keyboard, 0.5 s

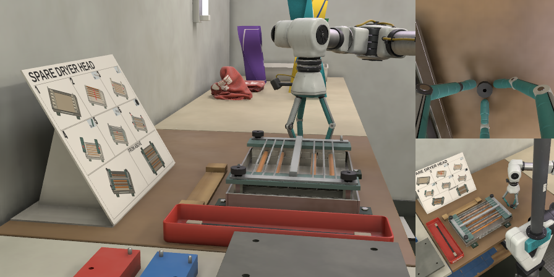R 244 328 1342, 0 100 0, 78 0 62, 34, tips 0 -24 199, 21 12 200, -20 12 200. Camera 325, 0 21 98, 100 0 0

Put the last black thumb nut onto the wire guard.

> f1 s1 x9 thumb 0 5 0 index -5 -3 0 middle 4 -4 0
